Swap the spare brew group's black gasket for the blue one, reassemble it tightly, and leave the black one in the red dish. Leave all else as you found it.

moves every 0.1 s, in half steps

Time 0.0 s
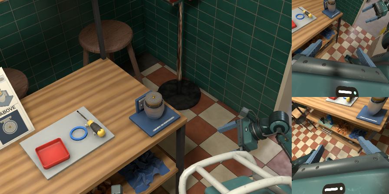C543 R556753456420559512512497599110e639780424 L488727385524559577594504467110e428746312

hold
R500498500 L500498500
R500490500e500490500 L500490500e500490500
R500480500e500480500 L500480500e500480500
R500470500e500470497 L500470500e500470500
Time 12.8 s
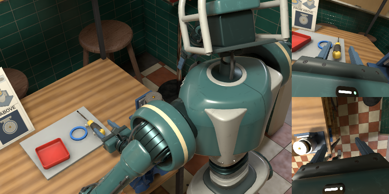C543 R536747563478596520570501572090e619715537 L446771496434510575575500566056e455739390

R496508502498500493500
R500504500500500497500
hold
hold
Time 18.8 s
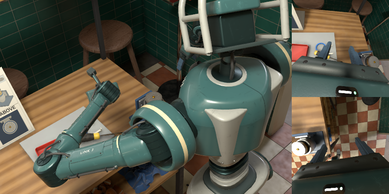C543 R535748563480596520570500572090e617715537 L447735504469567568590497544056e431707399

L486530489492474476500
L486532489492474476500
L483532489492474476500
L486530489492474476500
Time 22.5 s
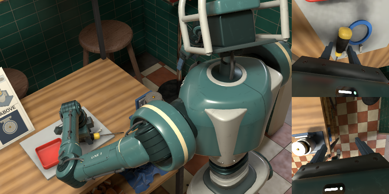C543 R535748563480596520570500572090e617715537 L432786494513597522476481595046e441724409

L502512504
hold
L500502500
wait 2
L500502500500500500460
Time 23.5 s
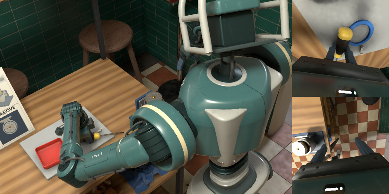C543 R535748563480596520570500572090e617715537 L432788494513597522476481595029e442724409

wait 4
L500498500
L500492500
L499482501
L499470501
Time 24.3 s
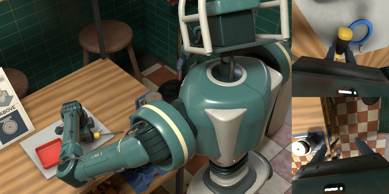C543 R535748563480596520570500572090e617715537 L432786494513597522476481595028e441724409

L500456500501498499500
L501454501501492499500
L502462504499484499500
L500476506497476497500
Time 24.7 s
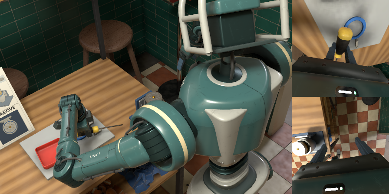C543 R535748563480596520570500572090e617715537 L432777495512597523470481594028e439722408

L500488508498470496500
L503494508498466496500
L503498508498464496500
L503500508500462497500
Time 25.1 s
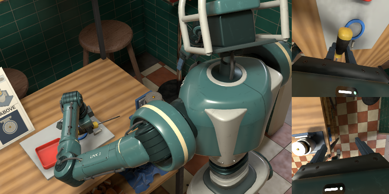C543 R535748563480596520570500572090e617715537 L433775497509597524447484583028e440722409

L503500508500464497500
L503498508498464496500
L503498508498464496500
L503500508498464496500
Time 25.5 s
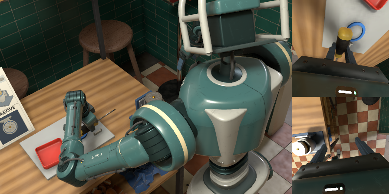C543 R535748563480596520570500572090e617715537 L433775498505597526426486565028e441724409

L502498507498464496500
L502498507498462496500
L503498508498462496500
L503500508497464497500
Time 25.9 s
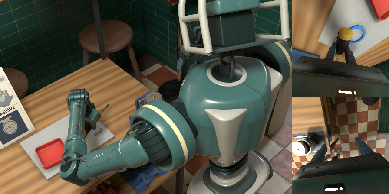C543 R535748563480596520570500572090e617715537 L434775500500597525410489542028e443726411

L502500507497464497500
L502500507498464496500
L502498507498464496500
L503498508500464497500
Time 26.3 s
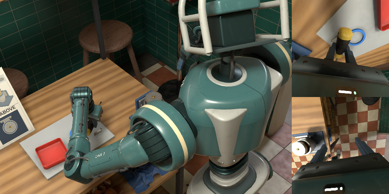C543 R535748563480596520570500572090e617715537 L434775502497597523402493516028e445727414

L503498506500462497500
L503498506498462496500
L503498508498464496500
L502498507498464496500
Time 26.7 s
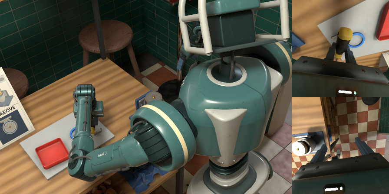C543 R535748563480596520570500572090e617715537 L435775503493598521401496488028e447729417

L502500507498464496500
L503500506497464497500
L504498507499464499500
L503498508500464497500
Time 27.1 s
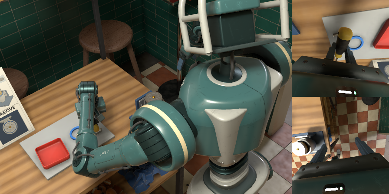C543 R535748563480596520570500572090e617715537 L435775505490598517408498461028e450730421

L503500506498464496500
L502504504498466496500
L503508506500472497500
L502516504499480499500
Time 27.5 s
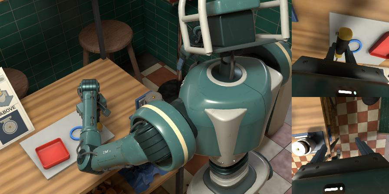C543 R535748563480596520570500572090e617715537 L436775506489598514421500439028e453732424

L503524503500488500500
L501524501500494500500
L500518500
L500508500
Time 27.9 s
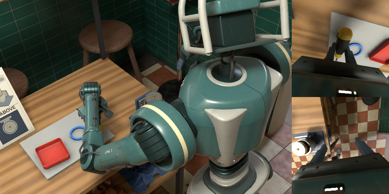C543 R535748563480596520570500572090e617715537 L436780506489599512425500434028e454733425

hold
L500500500
hold
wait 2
L500504500
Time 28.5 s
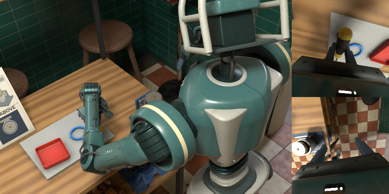C543 R535748563480596520570500572090e617715537 L436781506489599512424500435028e455733425

L500508500
L501514499
L501518499
L501518499
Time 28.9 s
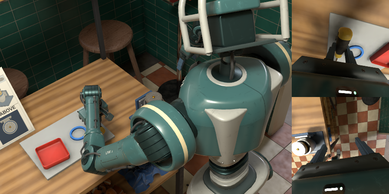C543 R535748563480596520570500572090e617715537 L436784506489599512424500435028e455734425

L501514499
L501510499
L500506500
hold
hold
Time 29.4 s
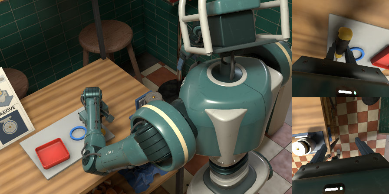C543 R535747563480596520570500572090e617715537 L436786506489599512424500435028e456734425

L500502500500498500526
hold
hold
hold
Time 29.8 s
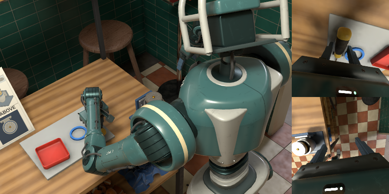C543 R535748563480596520570500572090e617715537 L436786506489599512425500434049e456734425

hold
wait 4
L499498501
L499490501e491494497
L500478500
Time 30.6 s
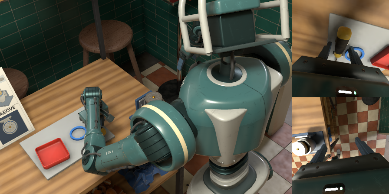C543 R535748563480596520570500572090e617716537 L436785506489599512425500434054e455734425

L501466499500502500500
L500456500501504499500
L499456499501510499500
L498464496501518499500
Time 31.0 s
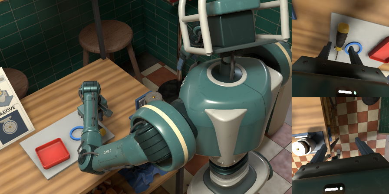C543 R535748563480596520570500572090e617716537 L436777506490599514422501437054e453732424

L500476494501524499500
L498488493501530499500
L497494492503534500500
L498496490501536501500
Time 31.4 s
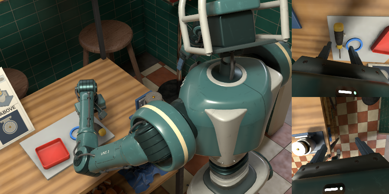C543 R535748563480596520570500572090e617716537 L436773504494598517411502455054e450730421

L498496490500536503500
L498496493500536503500
L498498490499534504500
L498498490499534507500
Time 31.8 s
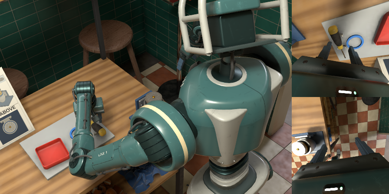C543 R535748563480596520570500572090e617716537 L436772502496598518402499481054e447729418

L496496490499534507500
L496496490497534509500
L498498490499534510500
L498498490499532510500
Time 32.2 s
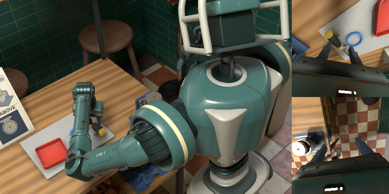C543 R535748563480596520570500572090e617716537 L435772500494598518401492507054e445727415

L497500492497532511500
L496498493496532513500
L497498492496532513500
L496498490497532514500
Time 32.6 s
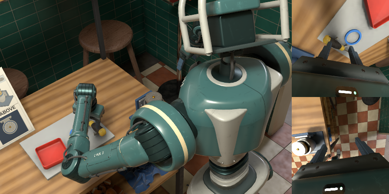C543 R535748563480596520570500572090e617716537 L434771498489598518406484531054e443726413

L496500490499532516500
L497500492499532516500
L498500493499530516500
L496498493499530516500
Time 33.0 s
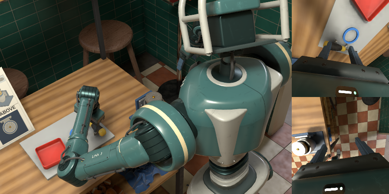C543 R535748563480596520570500572090e617716537 L434771496482596521419473552054e441724410

L496500493499530518500
L497500494499530518500
L498500493499530518500
L497498494500528520500
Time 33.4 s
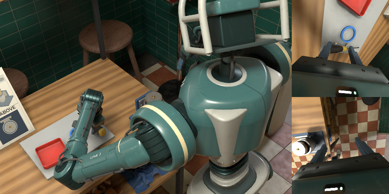C543 R535748563480596520570500572090e617716537 L433771495474593525438464569054e440723406

L500500494502528521500
L500500494502528521500
L498500496502526521500
L498500496502526521500
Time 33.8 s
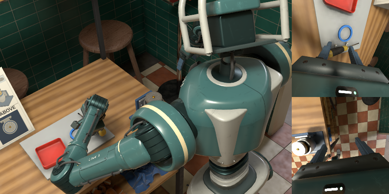C543 R535748563480596520570500572090e617716537 L432771494465588532460455580054e439722402

L500500497503526523500
L500498497503524523500
L503498497505524524500
L503498497505524524500
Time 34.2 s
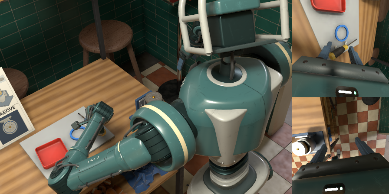C543 R535748563480596520570500572090e617716537 L433771493457580542484448584054e438721397

L503500497503524525500
L504498498505522527500
L504498498506520528500
L506498500506518528500
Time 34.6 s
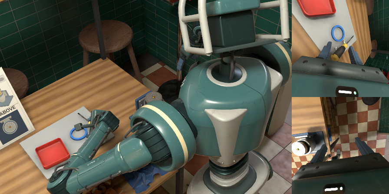C543 R535748563480596520570500572090e617716537 L433770493450569552509444582054e438721393

L506498500503516528500
L507498501502516530500
L508498500504516531500e504504496
L510496501504514531500
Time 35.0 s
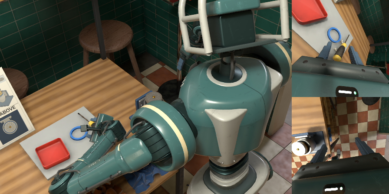C543 R535748563480596520570500572090e617715537 L435770493443555561532447578054e440722391

L510494501502512532500
L511496503501512534500
L514496503499512535500
L514496503498510534500
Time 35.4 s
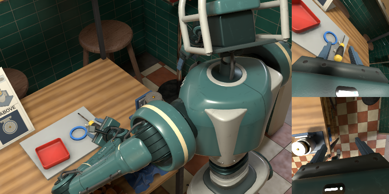C543 R535748563480596520570500572090e617715537 L438769493437539567551457574054e441725392

L514496503496510533500
L516496504496510533500
L517496505495510534500
L516496504492510534500
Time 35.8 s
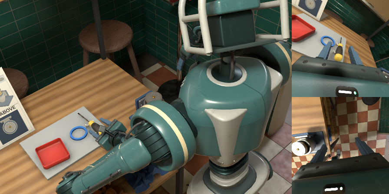C543 R535748563480596520570500572090e617715537 L441768494433525570566475571054e443727394

L517498502492510531500
L517502505492510528500
L516508504492508523500
L511514503492506517500
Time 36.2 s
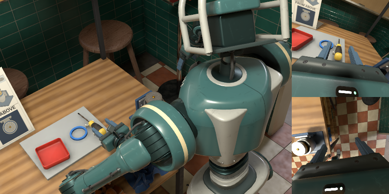C543 R535748563480596520570500572090e617715537 L445768495434515574574494567054e445729396

L509518503495504511500
L504516501
L501512499
Le497496506
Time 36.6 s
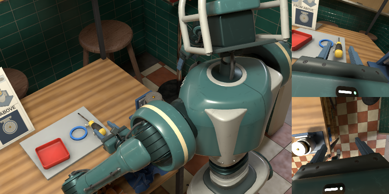C543 R535748563480596520570500572090e617715537 L446771495435513575575500566054e446731397

hold
hold
hold
hold
L499504504500500500497
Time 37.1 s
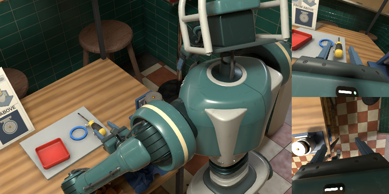C543 R535748563480596520570500572090e617715537 L446772495435513575575500566054e445730398

L495512509
L489520514
L485528519500498500500
L484534523
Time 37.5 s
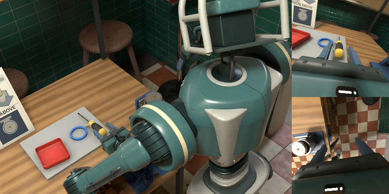C543 R535748563480596520570500572090e617715537 L444776498434513574575500566051e447732400

L484536523499498499500
L486528517499498499500
L489520512
L495512509
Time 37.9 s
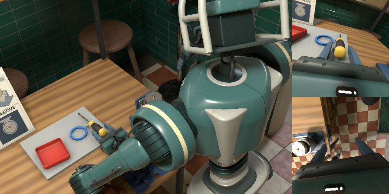C543 R535748563480596520570500572090e617715537 L441782502433514573574500567051e449734405

L496506504
L499502501
hold
hold
L500500500500500500460
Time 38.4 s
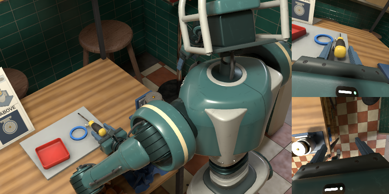C543 R535748563480596520570500572090e617715537 L440783503433514573574500567051e450734405

L500500500500500500460
L500500500500500500460
L500500500500500500460
L500500500500500500466
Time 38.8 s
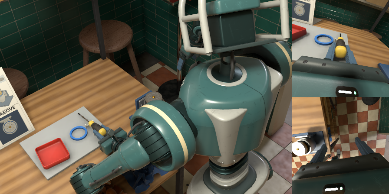C543 R535748563480596520570500572090e617715537 L440783503433514573574500567029e450734405

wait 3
L501498501
L501494501
L501486501
L499480499
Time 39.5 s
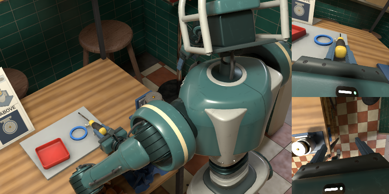C543 R535748563480596520570500572090e617715537 L440781503434514573574500567029e449734405

L499480499
L499482499
L500486500
L499492501
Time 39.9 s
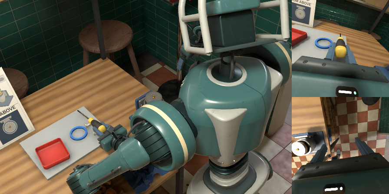C543 R535748563480596520570500572090e617715537 L440778503434514573574500567029e448732404

hold
hold
hold
L503490500
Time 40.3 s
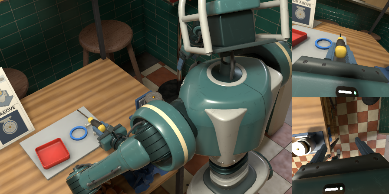C543 R535748563480596520570500572090e617715537 L440777503434514573574500567029e448732404

L504480498499500501500
L507464498494502500500
L516448498490504496500
L525432497484506493500e469464489
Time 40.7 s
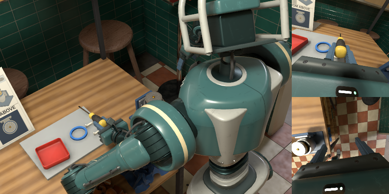C543 R535748563480596520570500572090e617715537 L443768502435520574575502566029e445729402

L534422496480510492500e464456494
L538420498476512491500
L538420503476512491500
L539422515474512489500
